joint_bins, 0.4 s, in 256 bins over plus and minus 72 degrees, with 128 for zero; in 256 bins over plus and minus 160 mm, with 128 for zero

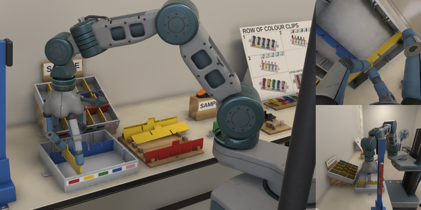R joints -27 -25 31 84 0 65 -38, 480 422 81, 0 0 -100, 0 100 0, 0, tips 0 -9 156, 97 0 156, 0 8 156, -97 0 156. Torso joints 510. Camera -513 776 636, 78 -50 -39, -52 -85 5

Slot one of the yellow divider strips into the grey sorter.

128 128 130 130 128 124 128 0 128 128 128 128 128 128 128 128 128 128 128 128 128
